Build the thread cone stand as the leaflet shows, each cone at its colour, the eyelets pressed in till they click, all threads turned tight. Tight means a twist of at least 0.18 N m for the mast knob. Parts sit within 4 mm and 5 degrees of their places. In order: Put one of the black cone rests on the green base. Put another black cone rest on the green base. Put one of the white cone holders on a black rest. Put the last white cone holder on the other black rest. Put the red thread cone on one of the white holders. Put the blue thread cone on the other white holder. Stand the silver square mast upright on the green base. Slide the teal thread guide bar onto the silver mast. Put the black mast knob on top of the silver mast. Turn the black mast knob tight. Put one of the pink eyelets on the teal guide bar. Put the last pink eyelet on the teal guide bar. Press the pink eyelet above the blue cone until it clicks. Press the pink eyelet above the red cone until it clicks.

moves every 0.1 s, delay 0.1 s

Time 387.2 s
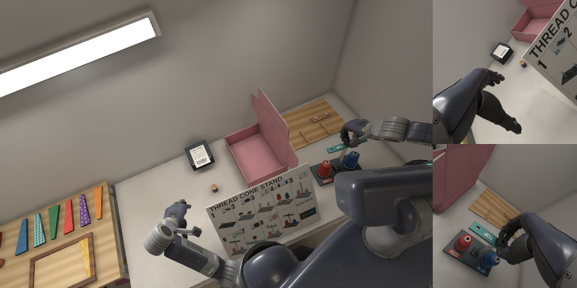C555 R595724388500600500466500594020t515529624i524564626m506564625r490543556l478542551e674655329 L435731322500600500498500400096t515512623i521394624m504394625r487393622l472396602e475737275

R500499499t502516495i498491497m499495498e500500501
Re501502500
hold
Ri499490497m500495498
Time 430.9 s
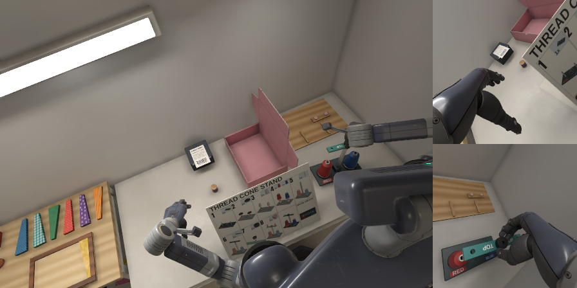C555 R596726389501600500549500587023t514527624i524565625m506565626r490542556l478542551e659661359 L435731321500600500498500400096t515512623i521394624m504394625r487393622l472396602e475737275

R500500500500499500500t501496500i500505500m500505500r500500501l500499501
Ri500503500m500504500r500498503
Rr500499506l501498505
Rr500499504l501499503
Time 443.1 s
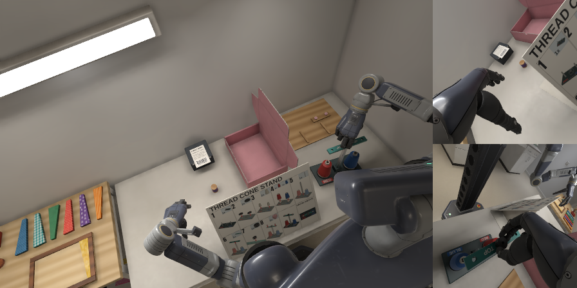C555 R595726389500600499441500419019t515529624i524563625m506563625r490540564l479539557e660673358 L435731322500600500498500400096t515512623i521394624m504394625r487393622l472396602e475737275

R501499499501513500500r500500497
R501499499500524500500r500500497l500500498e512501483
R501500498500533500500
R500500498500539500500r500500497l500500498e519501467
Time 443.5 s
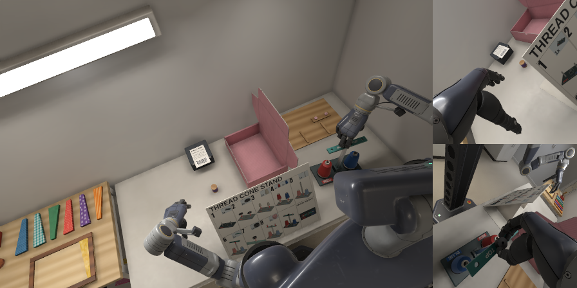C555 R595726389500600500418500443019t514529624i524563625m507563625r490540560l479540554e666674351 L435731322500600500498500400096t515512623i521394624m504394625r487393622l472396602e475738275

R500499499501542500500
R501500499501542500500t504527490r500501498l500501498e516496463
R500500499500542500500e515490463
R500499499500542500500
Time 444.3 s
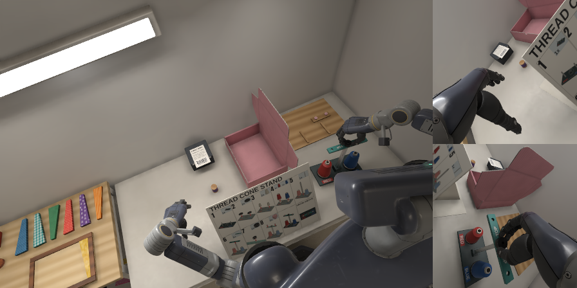C555 R595726389500600500418500558019t514529624i524563625m507563625r490541557l478541551e675659325 L435731322500600500498500400096t515512623i521394624m504394625r487393622l472396602e475738275

R500500498500531500500e494471502
R500499498500531500500
R501499499500531501500t508527490m498486494r500501499
R501499500500529501500
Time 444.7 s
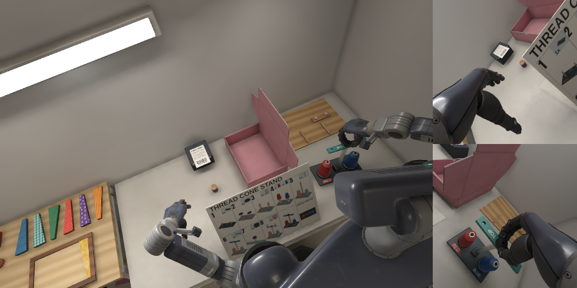C555 R595726388501600500447501585018t511529624i524562625m507563625r490542556l478541551e673651326 L435731322500600500498500400096t515512623i521394624m504394625r487393622l472396602e475737275

R501499500500526500500
R501499500500519500500t511527490
hold
hold
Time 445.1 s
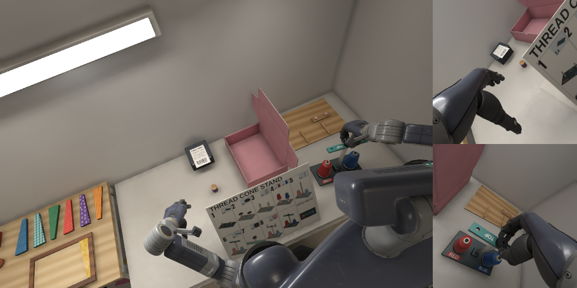C555 R595726389499600500476500597018t511530624i525562625m506563625r490543556l478541551e673655332 L435731322500600500498500400096t515512623i521394624m504394625r487393622l472396602e475737275

Rt512525491m500487494
Rt506513497i498494498m500494497
Rt499500500i500501500m499500500
Rt500498500i500502500m499502500
Rt500498500i500503500m500503500
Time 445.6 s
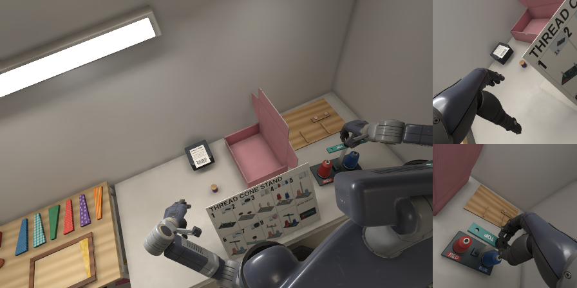C555 R595726389500600500476500597020t510528624i525563625m505564625r490543556l478541551e673655332 L435731322500600500498500400096t515512623i521394624m504394625r487393622l472396602e475737275

Rt501497500i500503500m500504500
Rt502495500i500506500m500505500r500499502l500499502
Rt503496500m501504500r500499503l500499503
Rt503498500i499503500r500498507l501497504
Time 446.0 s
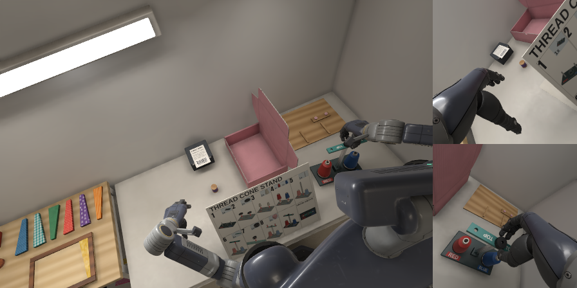C555 R595726389500600500476500597030t511524624i525568625m505569625r490542557l478541552e672655332 L435731322500600500498500400096t515512623i521394624m504394625r487393622l472396602e475737275

Rt503500500i499501500l501499505
hold
Rr500500502l500500503
Rr500500502
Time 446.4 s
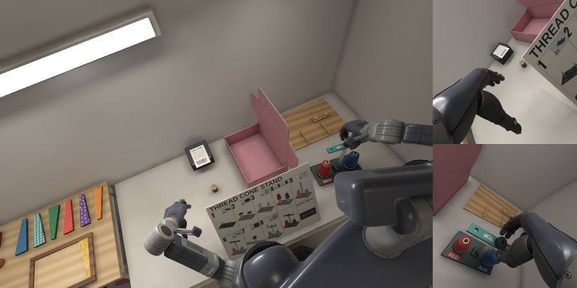C555 R595726389500600499476500597032t514523624i524570625m506570625r490540563l479539558e672655332 L435731322500600500498500400096t515512623i521394624m504394625r487393622l472396602e475737275

Rr500500502l500500502
Rr500500502
hold
R500500499500490500500
R500500498500475500500
R501499498500468500500e502490481
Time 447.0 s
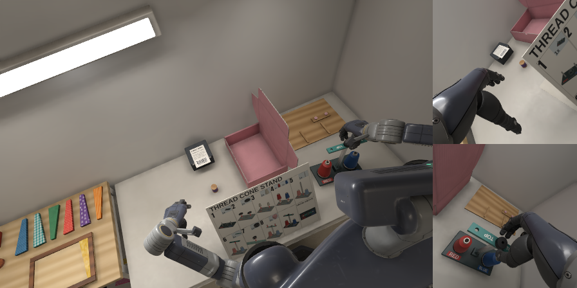C555 R595726389500600499471501596032t515523624i524570625m506570625r490540566l478539559e673655331 L435731322500600500498500400096t515512623i521394624m504394625r487393622l472396602e475737275

R501499499501468500500
R501499500501469500500
R501499500500470500500t500504500i500496500m500495500
R499499500500470500500
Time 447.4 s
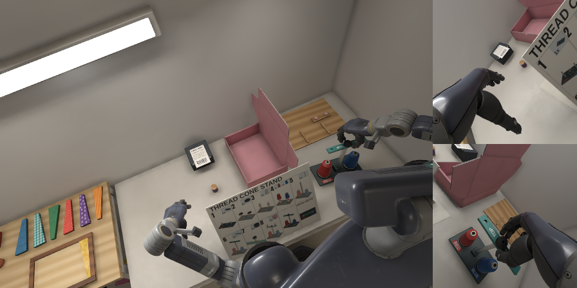C555 R595726388500600500431501572032t515523624i524570625m506570625r490540566l478539560e674653325 L435731321500600500498500400096t515512623i521394624m504394625r487393622l472396602e475737275

R499500499500472501500i500496500m500495500
R500500498500484501500t500503500i500496500m500495500
Ri500496500m500495500
Rt500498500i500495500m500498500
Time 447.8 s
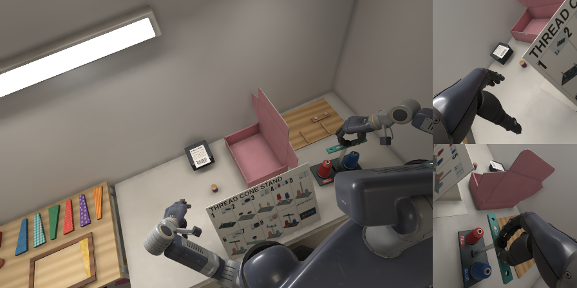C555 R595726389499600499410500543023t515527624i524566625m506565625r490540566l478539560e675664327 L435731322500600500498500400096t515512623i521394624m504394625r487393622l472396602e475737275

R500499498500501499500t501506498i499498499m500497498
R500500499500502499500t502519494i499493497m499493496r500500497l501500498
Rt504531489i498489495m499488494
R500499499501501500500t504530489i498487495m499487494r500500497l501500497
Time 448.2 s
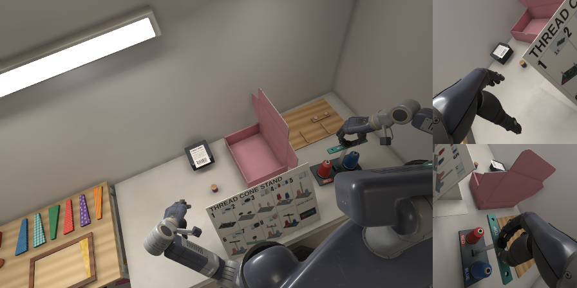C555 R595726389500600499410500544020t515528623i524563625m506562625r490540565l479539559e675663327 L435731322500600500498500400096t515512623i521394624m504394625r487393622l472396602e475737275

R500499498501503500500t504528490i498486495r500500497
R500499498500511500500m500486494r500500497l501500498
R500499499500519500500r500500497l500500498e497472497
R500499499500525500500r500500497l500500498
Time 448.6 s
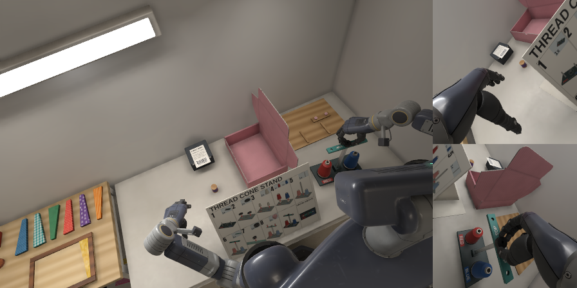C555 R595726389500600500416500554018t512530623i524563625m506563625r490540561l479539556e675657326 L435731322500600500498500400096t515512623i521394624m504394625r487393622l472396602e475737275

R500499498500529500500e495480501
R500500498500531500500t510528489i497488496r500501497l500501498e501507502
R501500499500533500500t513528489m498483492l500501498e503520508
R502499500500532500500e499511516
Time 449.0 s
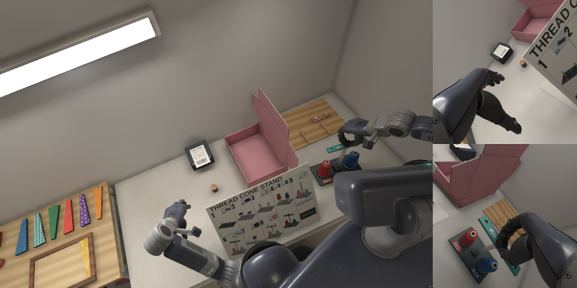C555 R595726388500600500441501580018t507530623i524561624m507565625r490540558l479540554e674654326 L434732321500600500498500400096t515512623i521394624m504394625r487393622l472396602e475737275

R502499501501527500500
R501499501501518500500t515527490m499482492r499501499l500501499e496502516
R501498500500509500500
Rt517527489r499502499
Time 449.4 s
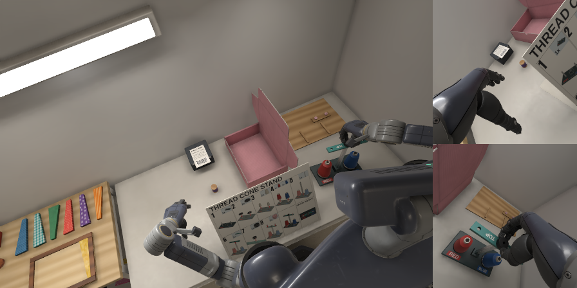C555 R595726389500600500474500596017t507531623i524560624m506565625r490541557l478541552e673658332 L435732322500600500498500400096t515512623i521394624m504394625r487393622l472396602e475738275

hold
Rt518527489
hold
hold
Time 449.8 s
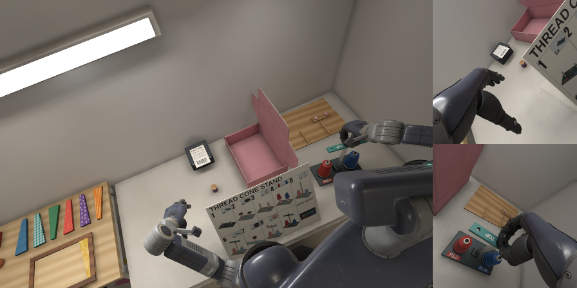C555 R595726388500600500476500597017t509531623i525560624m506565625r490543556l478541551e673658333 L435731322500600500498500400096t515512623i521394624m504394625r487393622l472396602e475738275

hold
Rt509514496i498494498m499490496
Rt499500500i500499500m500499500
Rt500499500i500502500m500501500
Rt500498500i500503500m500502500
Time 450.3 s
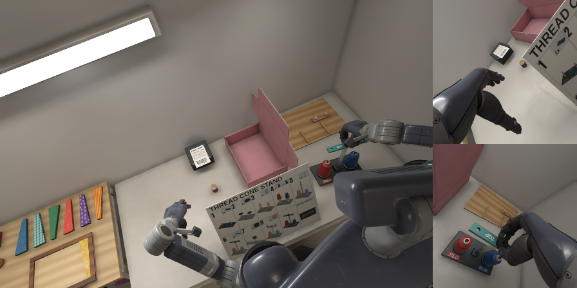C555 R595726388500600500476500597019t510530623i525561624m506565626r490543556l478541551e673657333 L435731322500600500498500400096t515512623i521394624m504394625r487393622l472396602e475738275

Rt501497500i500504500m500504500
Rt502495500i500506500m500505499r500499502l500500502
Rt504496501i499507501m500503500r501497503l500499504
Rt504497501i499505501m500501500r500498506l500499503
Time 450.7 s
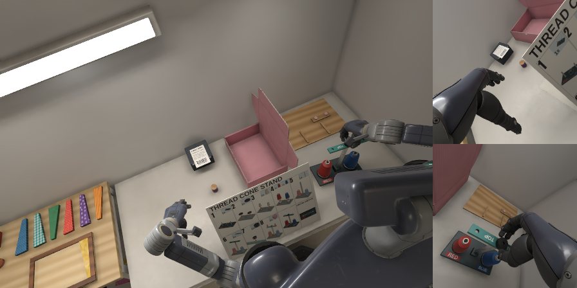C555 R595726389500600500476500597027t510526623i525565625m506570626r490543556l478541552e673657333 L435731322500600500498500400096t515512623i521394624m504394625r487393622l472396602e475738275

Rt503499501r500499504l501498504
Rt502500500l501500502
Rr500500502
Rr500500502l500500502
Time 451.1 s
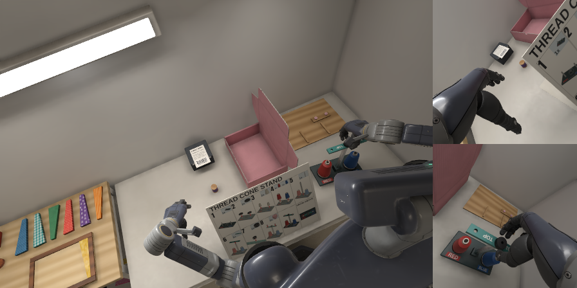C555 R595726389500600500476500597032t515523624i524570626m506571626r490540563l478540556e673657333 L435731322500600500498500400096t515512623i521394624m504394625r487393622l472396602e475738275

Rr500500502
R500495500r500500502
R500487502r500500502l501500501
R500484513t501502500i500498500m500498500l501500501
R498487531500499500500t501510498i499494499m500494498r500500499l501500500
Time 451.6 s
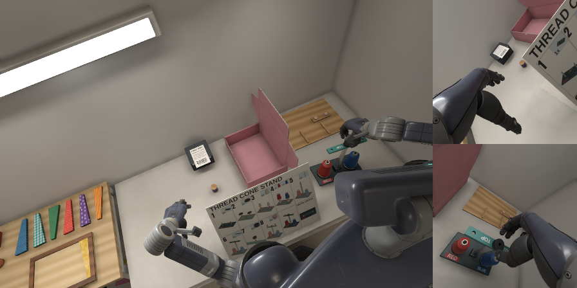C555 R595723390500600500477500597032t515523624i524570626m506571626r490540565l479539559e673656332 L435731322500600500498500400096t515512623i521394624m504394625r487393622l472396602e475738275

R497493545500498500500t500503499i499498499m500498499r500500501l500500501e490497528
R497497552500497500500t501511498i499494499m500494498r500500499l500500499e487500532
R497499553t500496502i500502501m500502501r500500501l500500501e487504532
R497499553501498501500e485506531
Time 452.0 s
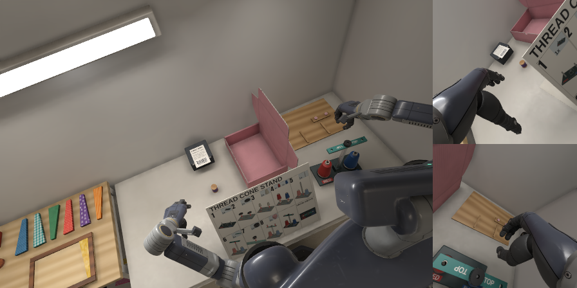C555 R593720413500600499473501596018t516532623i523565625m506565624r490540565l479539559e666655346 L435731322500600500498500400096t515512623i521394624m504394625r487393622l472396602e475737275

R497499552501498500500
R497499552501498500500
R496501553501498500500t500499500
R496503553501498500500e476514531
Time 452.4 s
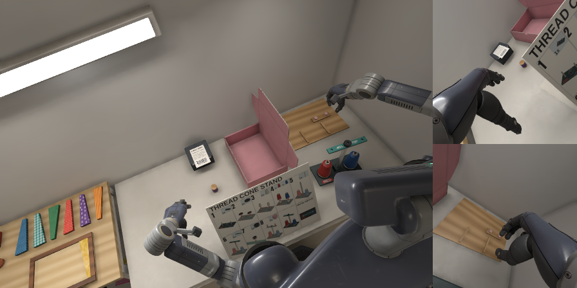C555 R591720434500600499470501596028t515526625i523568626m506568625r490540566l479539560e660658356 L435731322500600500498500400096t515512623i521394624m504394625r487393622l472396602e475737275

R497509551501497500500e474514529
R498518548501497500500e473519527
R498529541501498500500
R498540531
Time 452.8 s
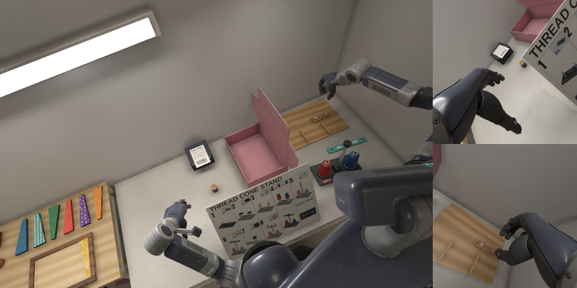C555 R589726456500600499466501594028t515525625i523568626m506568625r490540566l479539560e649665369 L435731322500600500498500400096t515512623i521394624m504394625r487393622l472396602e475738275

R499548520
R500552510e484530508
R501553503e488528503
R500551500e488529501
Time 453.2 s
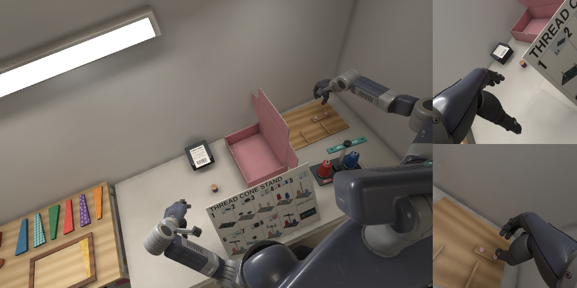C555 R588747464500600499466501594028t515525625i523568626m506568625r490540566l479539560e640678375 L435731322500600500498500400096t515512623i521394624m504394625r487393622l472396602e475738275

R500544499e488525501
R500532498
R500518498
hold
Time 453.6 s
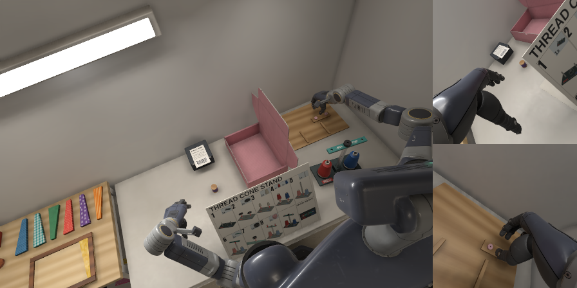C555 R588765464500600500466500594028t515525625i523568626m506568625r490540566l479539560e635689375 L435731322500600500498500400096t515512623i521394624m504394625r487393622l472396602e475738275

R500500499
hold
hold
R500506499
R500514498
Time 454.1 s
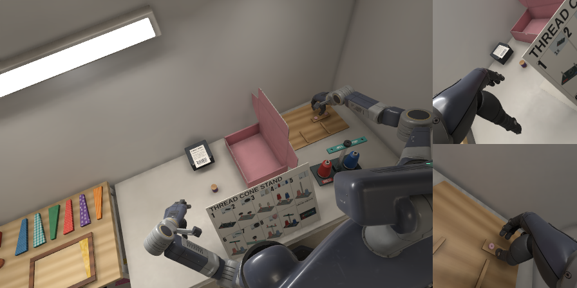C555 R588765464500600500466500594028t515525625i523568626m506568625r490540566l479539560e635690375 L435731322500600500498500400096t515512623i521394624m504394625r487393622l472396602e475737275

R499521498
R499524498t500506500i500495500m500496500
R499522498i500494500m500495500
R500517498t500506500i500494500m500495500
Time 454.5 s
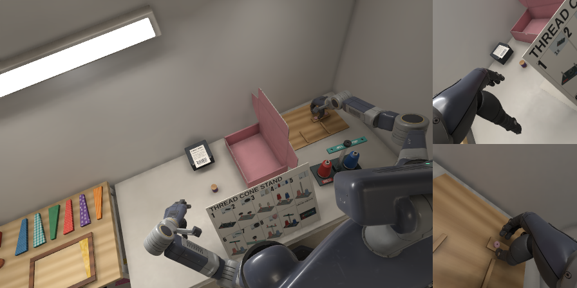C555 R588774464500600500466500594026t515526625i523567626m506568625r490540566l479539560e632695375 L435731322500600500498500400096t515512623i521394624m504394625r487393622l472396602e475737275

R500509499t500506500i500494500m500495500
Rt500505500i500494500m500495500
Rt500505500i500494500m500495500
Rt500501499i500496499m500495500
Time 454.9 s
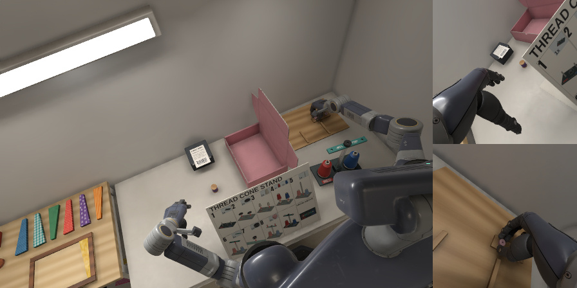C555 R588778464500600500466500594012t515534625i524560626m506561625r490540566l479539560e630698374 L435731321500600500498500400096t515512623i521394624m504394625r487393622l472396602e475737275

Rt500503499i500496499m500499500
Rt500509497i499495498m500498498r500500499l500500499
Rt501514496i499494498m500497498r500500497l500500497
Rt501515496i499494498m500495498l501500497
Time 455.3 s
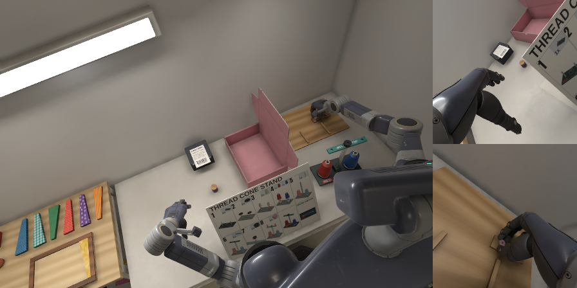C555 R588778464500600500466499594010t515534625i524557626m506559625r490540566l479539560e630698374 L435731322500600500498500400096t515512623i521394624m504394625r487393622l472396602e475737275

Ri499494498r500500497
Rr500500497l501501498
R500499499t501512496m499495497l501500498
R500492499r500500497l500500498e502492502
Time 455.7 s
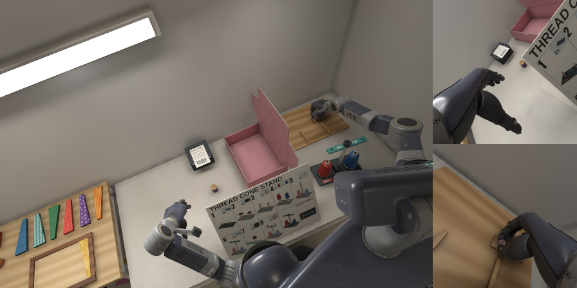C555 R588778464500600500466500594008t515536625i524557626m507559625r490540562l479540556e630698374 L435731321500600500498500400096t515512623i521394624m504394625r487393622l472396602e475737275

R500482499t502512496l500500498
R501468499r500501497l500500498
R500457498
R500450498i498493498r500501498l500501498e514471501
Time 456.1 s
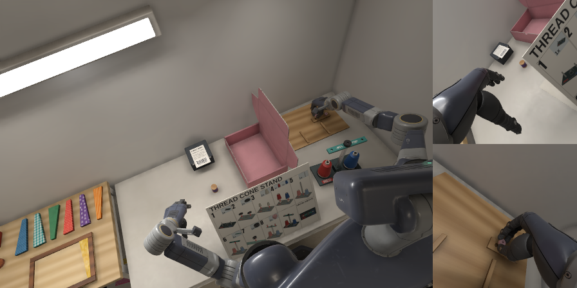C555 R588769464500600500466500594007t515536624i524557626m506559625r490540558l479540553e635690375 L435731322500600500498500400096t515512623i521394624m504394625r487393622l472396602e475738275

R500448498e512470501
R500448497e511472499
R499449494r499501499l500501499e511473497
R498450488e511472497
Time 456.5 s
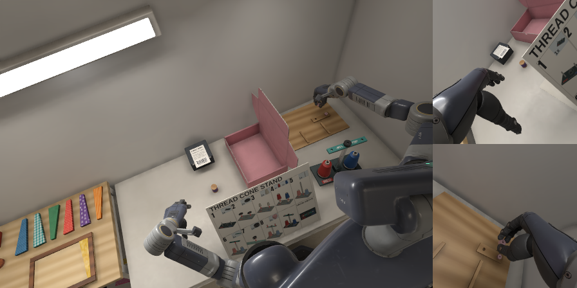C555 R588750464500600500466500594007t515536624i524557626m506559625r490541557l478541552e639680375 L435731322500600500498500400096t515512623i521394624m504394625r487393622l472396602e475737275

R498453480e515471493
R496459471i499493497r500502499
R495465463
R495474456
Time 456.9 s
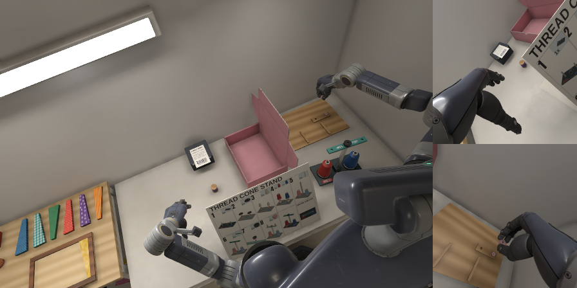C555 R587730456500600500466500594007t515536624i524557626m506559625r490542556l478542551e647668371 L435732322500600500498500400096t515512623i521394624m504394625r487393622l472396602e475738275

R495484451e519481480
R494492449499499500500e517483480
R494497449e515487481
R494499448e514491481
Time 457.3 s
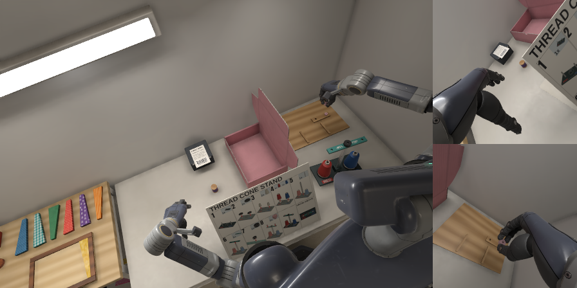C555 R585721435500600501466500594007t515536624i524557626m506559625r490543556l478542551e656659362 L435731322500600500498500400096t515512623i521394624m504394625r487393622l472396602e475738275

R493499448e511492483
R493500448e511493483
R494500448e509494484
R494500448e507496486
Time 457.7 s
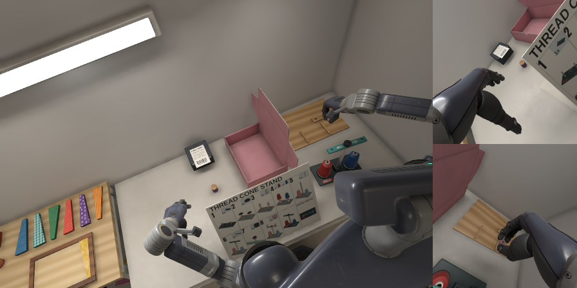C555 R583721413500600500466500594007t515536624i524557626m506559625r490543556l478542551e662655353 L435731322500600500498500400096t515512623i521394624m504394625r487393622l472396602e475737275

R494500449e506496488
R494499454e504497491
R495500460e503498494
R497504472
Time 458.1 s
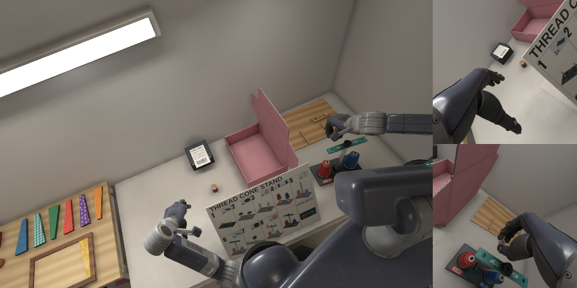C555 R581721390500600500466500594007t515536624i524557626m506559625r490543556l478542551e666653347 L435731321500600500498500400096t515512623i521394624m504394625r487393622l472396602e475737275

R498507484
R499505493
hold
hold
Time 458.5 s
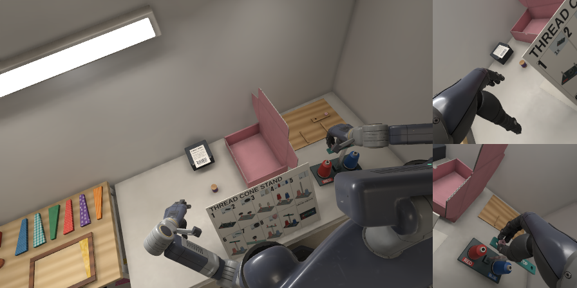C555 R580723384500600500466500594007t515536624i524557626m506559625r490543556l478542551e666655347 L435731322500600500498500400096t515512623i521394624m504394625r487393622l472396602e475737275

hold
R500501499
R500503499
R499504499
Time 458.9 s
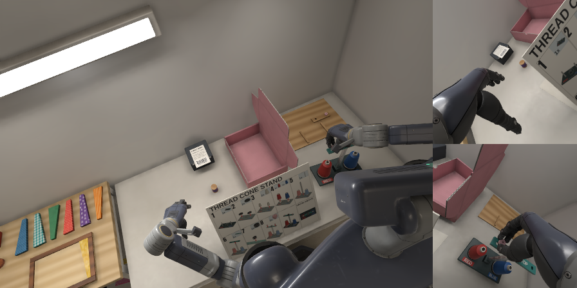C555 R580724384500600500466500594007t515536624i524557626m506559625r490543556l478542551e666655347 L435731321500600500498500400096t515512623i521394624m504394625r487393622l472396602e475737275

R500504499
R500505499
R500505499
R501504499
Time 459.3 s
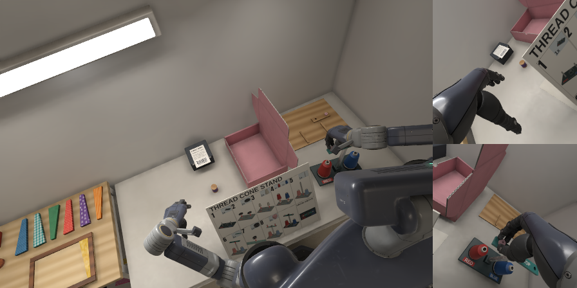C555 R580726384500600500466500594007t515536624i524557626m506559625r490543556l478542551e666657349 L435731322500600500498500400096t515512623i521394624m504394625r487393622l472396602e475737275

hold
Rt502510497m501496499
Rt501509497i498495498m501497499
hold
